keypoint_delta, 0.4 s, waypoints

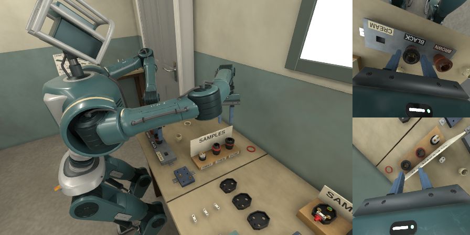R 188 426 638, -1 97 -26, -100 1 6, 38. L -134 527 691, 0 100 -1, -50 1 87, 52. Base. Camera 598, -4 53 85, 100 8 0

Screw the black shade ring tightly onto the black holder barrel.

R500500500 L500500500506500489494500512 B500500500
